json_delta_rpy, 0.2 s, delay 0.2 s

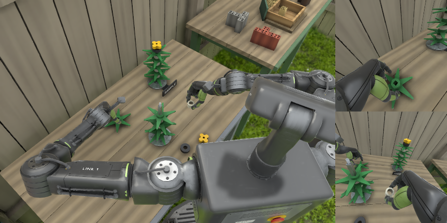R 419 70 927, -15 38 -91, 93 36 -1, 11, tips 15 29 124, 15 65 125, 7 45 63, -10 43 56, -22 42 51. L 477 388 806, 17 -35 -92, -89 -45 1, 38, tips 15 -11 125, 15 -84 126, 6 -44 74, -10 -40 66, -21 -39 60. Base. Camera -206 264 1730, 59 -9 -80, -12 -99 2

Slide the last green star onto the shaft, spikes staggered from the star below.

{"right": {"position": {"x": -7.2, "y": 32.3, "z": 30.0}, "rotation": {"roll": 0.2, "pitch": -0.2, "yaw": 1.5}, "grip": 0.00}}
